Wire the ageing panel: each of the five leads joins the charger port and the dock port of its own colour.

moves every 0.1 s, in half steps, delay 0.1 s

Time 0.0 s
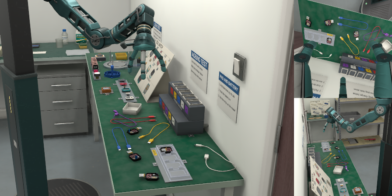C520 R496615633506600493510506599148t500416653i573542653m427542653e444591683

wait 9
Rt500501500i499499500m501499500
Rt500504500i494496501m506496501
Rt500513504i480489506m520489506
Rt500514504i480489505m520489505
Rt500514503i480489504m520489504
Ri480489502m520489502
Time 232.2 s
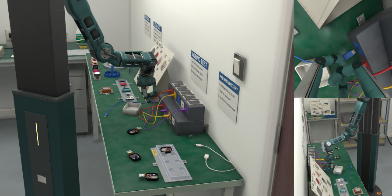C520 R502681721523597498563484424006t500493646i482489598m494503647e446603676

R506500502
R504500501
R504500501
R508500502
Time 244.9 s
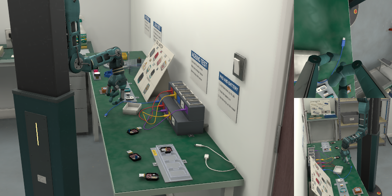C520 R450675704467594506417468545022t500482647i482489598m484509653e414611656

R496504498499482498500
R498504497497480499500
R498504497497482499500
R499504498497482499500
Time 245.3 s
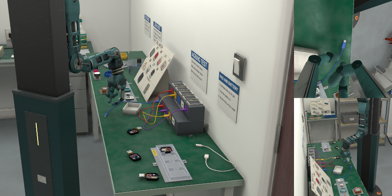C520 R450676703467594500411469533022t500482647i482489598m484509653e414611656

R497504499497482499500
R497502499497484499500
R497502499499486498500
R498504497499484498500
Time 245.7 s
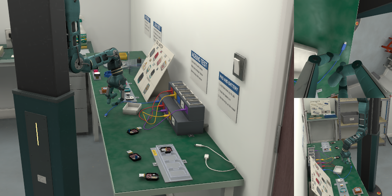C520 R449677703468594494407470523022t500482647i482489598m484509653e414611656

R498504497497484499500
R497504499497486499500
R498504501499486498500
R499504498499486498500
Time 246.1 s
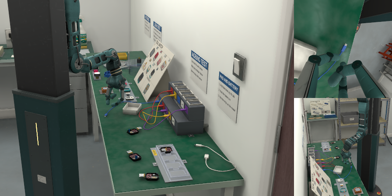C520 R449678702470595489405471512022t500482647i482489598m484509653e414611656

R498504497497488499500
R499504498497488499500
R500504500497488499500
R497504499499488498500
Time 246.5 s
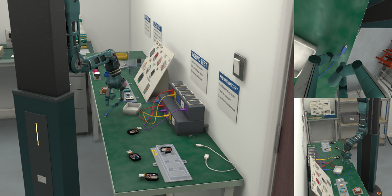C520 R449679702472595484404472503022t500482647i482489598m484509653e414611655

R497502499500488500500
R499502498500488500500
R500502500497490499500
R499504498497490499500
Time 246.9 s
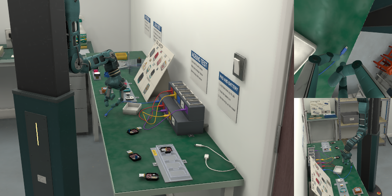C520 R448680701474595481404472495022t500482647i482489598m484509653e413611655

R500504500499490498500
R499504498500490500500
R497502499498490501500
R497502499497490499500
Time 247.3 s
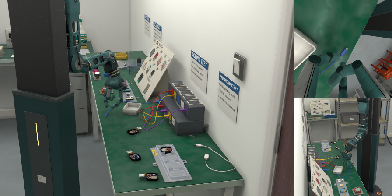C520 R448680701475594478405472488022t500482647i482489598m484509653e413611655

R500502500499492498500
R500504500500492500500
R500504500500492500500
R500502500499492498500
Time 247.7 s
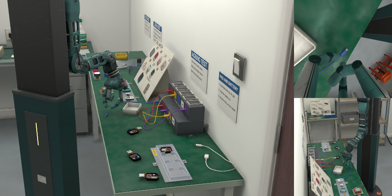C520 R448681701477594476405473482022t500482647i482489598m484509653e413611655

hold
hold
hold
R494510501498492501500
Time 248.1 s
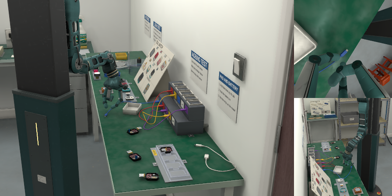C520 R448681701479594474406473480022t500482647i482489598m484509653e413611654

R487518501498482501500
R485520502501478502500
R486520500501482502500
R490522499500490500500
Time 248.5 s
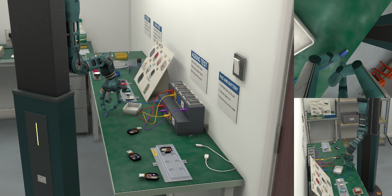C520 R446685701481594472409472469022t500482647i482489598m484509653e413611654

R496522498
R499520498
R500516500
R501512502
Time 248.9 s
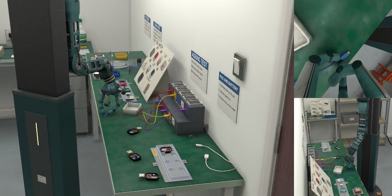C520 R445689701482594471410472466022t500482647i482489598m484509652e413611654

R501510502
R503510501m499500502
Rm498501503
hold
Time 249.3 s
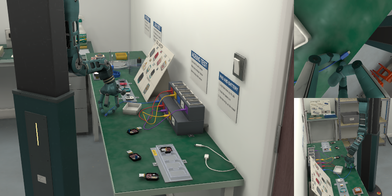C520 R444690701482594471410472466020t500482647i482489598m486508651e413611654

hold
R504510500499500498500t500513499m508495500
Rm516491490
Rt500510500m516491490
Rt500504500
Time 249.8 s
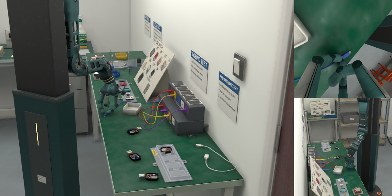C520 R444690701482594472410472465011t500491647i482489598m490506651e413611654

Rt500507496m511494492
Rt500509494m512493492
Rm513493491
Rt500509493
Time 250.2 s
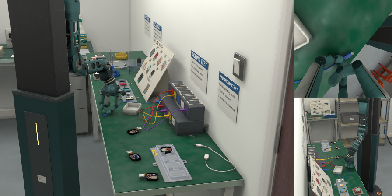C520 R445690701482594471410472466008t500492647i482489598m493504648e413611654

Rt500510493m514492490
hold
hold
R501498497
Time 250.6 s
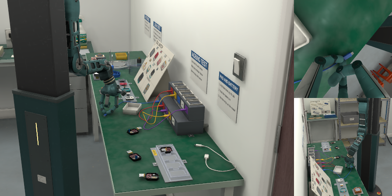C520 R445690701482594471410472466007t500493647i482489598m493504648e413611654

R501492497
R502482499
R500476500
R500470500
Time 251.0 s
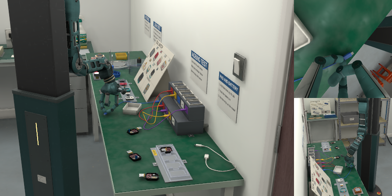C520 R445688701482594471410473466007t500493647i482489598m493504648e413611654

R500466500
R500466500
R500470500
R500482500
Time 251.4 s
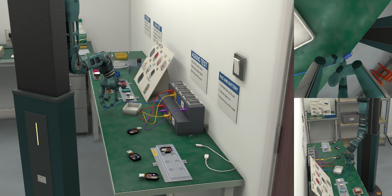C520 R445681701482594471410473466007t500493647i482489598m493504648e413611652

hold
hold
hold
R505490504504508502500
R509476506509518506500
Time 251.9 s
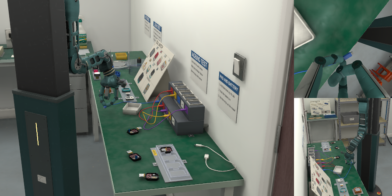C520 R445679701482594471410472466007t500493647i482489598m493504648e412611652

R510466508511524510500
R513460509514528510500
R515456512514530510500
R515456512514532510500
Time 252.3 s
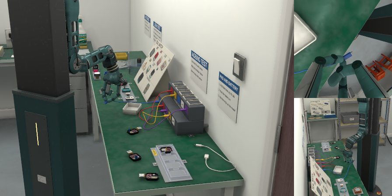C520 R447673703473595482407469479007t500493647i482489598m493504648e412611653

R514456510515532512500
R514456510515532512500
R515454509515532512500
R515456509515532512500
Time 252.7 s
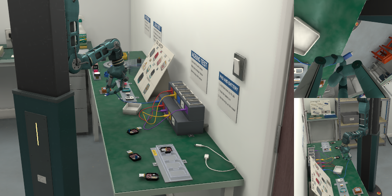C520 R449663706463593501407463497007t500493647i482489598m493504648e413611655

R515456509515530512500
R515458509515530512500
R517458508514532510500
R519460507514532510500
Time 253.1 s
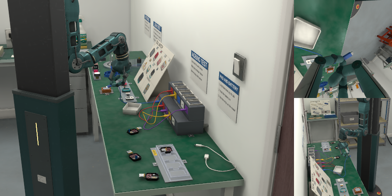C520 R453653708457588521412454514007t500493647i482489598m493504648e414611657

R519462507516532511500
R517464508517532513500
R519466507515530512500
R519466507513530513500
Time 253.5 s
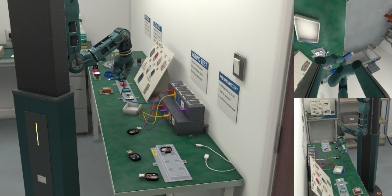C520 R457644711458580542422444528007t500493647i482489598m493504648e416611658

R520468506515532512500
R520470506515532512500
R519470504515532512500
R519470504515530512500
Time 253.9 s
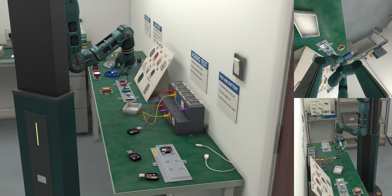C520 R461637712463571559436434539007t500493647i482489598m493504648e417611658

R519474504513530513500
R521476503513532513500
R521476503513532513500
R520478502513532513500
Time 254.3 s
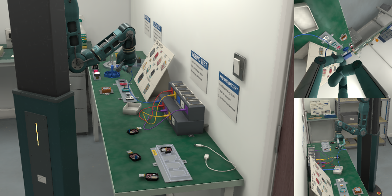C520 R466631714472561574452424545007t500493647i482489598m493504648e418611658

R522480501513532513500
R521482499511532514500
R519486497511532514500
R519490497510532515500
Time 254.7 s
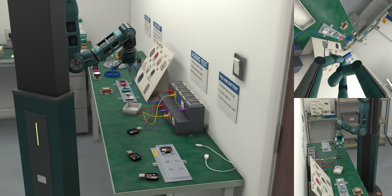C520 R471626714486552584472416547007t500493647i482489598m493504648e417611658

R521494496508532516500
R521498496508532516500
R522500493508532516500
R519502493506532517500
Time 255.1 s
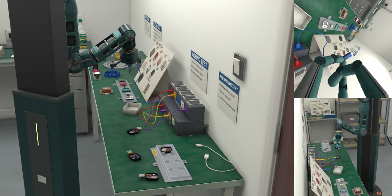C520 R476624714502545589493411545007t500493647i482489598m493504648e416611657

R518502491504534518500
R517504489503532517500
R517504489502530515500
R515504490504528514500
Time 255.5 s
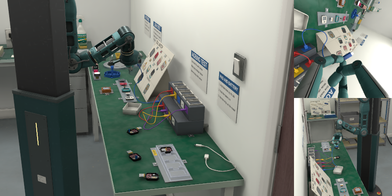C520 R480625712518543589516410541007t500493647i482489598m493504648e414611657

R512504493503524512500
R510504494502518511500
hold
hold
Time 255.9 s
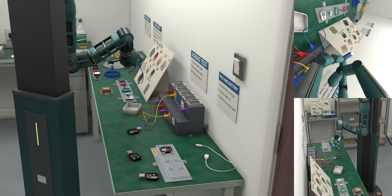C520 R483626710529543585531411535007t500493647i482489598m493504648e412611657

R500500500500500500500
hold
R500500500500502500500
R503502498500510504500
R508504495501516509500
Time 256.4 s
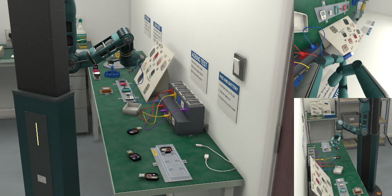C520 R484626710530543585532412534007t500493647i482489598m493504648e412611657

R512504490501522513500
R514506489502528515500
R516506488502532515500
R515508486502532518500
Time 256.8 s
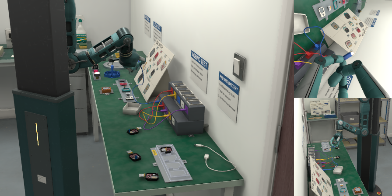C520 R486627708540546580545415527007t500493647i482489598m493504648e412611657

R515508486502532518500
R515510486501532516500
R515510486499532517500
R514510484500532519500
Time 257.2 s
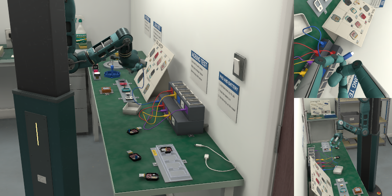C520 R490629704552551569560421513007t500493647i482489598m493504648e411611657

R515512483500532519500
R517514485499532517500
R518518487499530517500
R519520486498530520500
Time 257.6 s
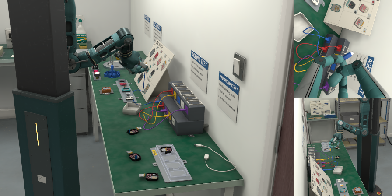C520 R494632701559559555572430497007t500493647i482489598m493504648e412611657

R521524484498532520500
R523526483497530518500
R523528483496530519500
R523528483497530521500
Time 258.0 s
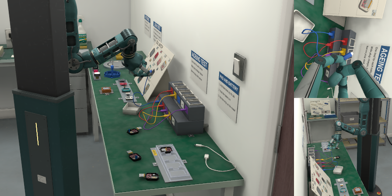C520 R498637697561568541578441481007t500493647i482489598m493504648e416611658

R524528485497530521500
R525528484495530522500
R525530484495528522500
R525530484495528522500
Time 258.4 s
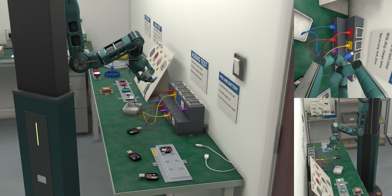C520 R503644693557579525581453464007t500493647i482489598m493504648e424611659

R526530486496528524500
R526530486496528524500
R528532485495528522500
R528532485497528521500
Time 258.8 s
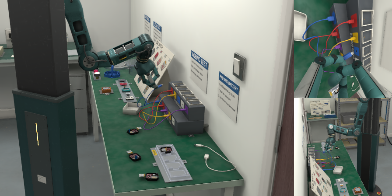C520 R509651689546588511579466449007t500493647i482489598m493504648e433609661

R526530486496524519500
R526528488496522519500
R524526492496520517500
R523524495497516514500
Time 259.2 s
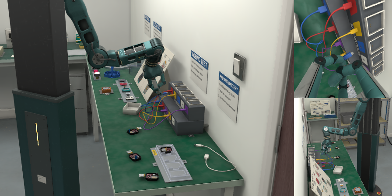C520 R514658686533595500572475435007t500493647i482489598m493504648e443606662

R521522496497512511500
R518518496498510508500
R515514498499508506500
R516512499499506503500
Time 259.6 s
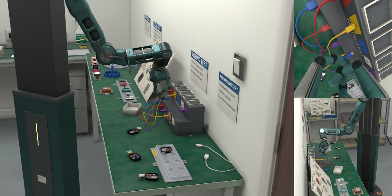C520 R518663685524597495567480428007t500493647i482489598m493504648e451603664

R515506502
R515502502
R508500502500500500500
R503500501
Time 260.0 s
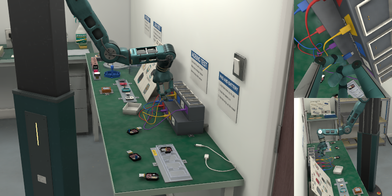C520 R522665685522597494565481427007t500493647i482489598m493504648e455601664

hold
hold
hold
R508498502500502504500
R517498504499504510500
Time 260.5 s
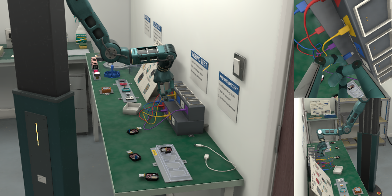C520 R522665685522597494565481427007t500493647i482489598m493504648e456601664

R519496504499506510500
R517496504500504507500
R511498503
R506498501
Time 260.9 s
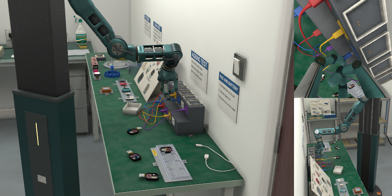C520 R526664686515599493564485425007t500493647i482489598m493504648e463596665

R504500502
R506500501
R507500500
R508500502
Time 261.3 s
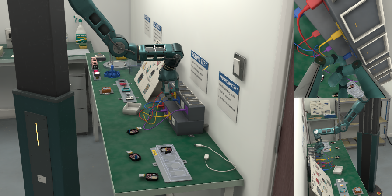C520 R527664686515599493564485425007t500492647i482489598m493504648e465595666

R510498501
R511498503
hold
hold
